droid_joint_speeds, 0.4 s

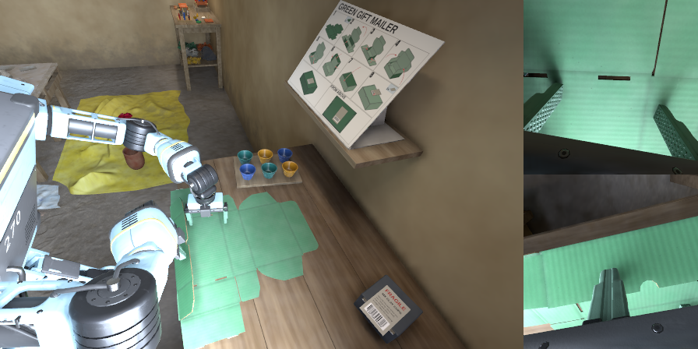R joints 119 22 -120 117 -115 65 -77, 425 -79 833, 25 0 -97, 0 100 0, 0. L joints 86 15 -76 78 -117 90 -41, 525 54 795, 0 -1 -100, 98 -20 0, 109. Torso joints 430. Base. Camera 494 -507 1553, 26 67 -69, 95 -31 6

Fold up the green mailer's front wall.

[0.05, 0.19, 0.08, 0.39, -0.04, 0.11, 0.40, 1.00, 0.00, 0.00, 0.00, 0.01, 0.00, 0.00, 0.01, 0.00, 0.000, 0.000, 0.000, 0.000]
